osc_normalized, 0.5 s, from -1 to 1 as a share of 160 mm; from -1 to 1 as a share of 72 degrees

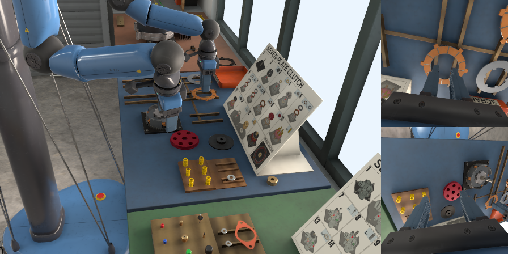R 359 -251 164, 3 35 -94, -22 92 34, 63. L 534 135 45, 0 -1 -100, -7 100 -1, 25. Base. Camera 295 -1065 697, 13 81 -57, 99 -13 4

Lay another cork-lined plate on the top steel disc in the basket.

[0.000, 0.000, 0.000, 0.000, 0.000, 0.000, -0.35, -0.005, 0.001, -0.052, 0.000, 0.000, 0.000, 0.47, 0.000, 0.000, 0.000]
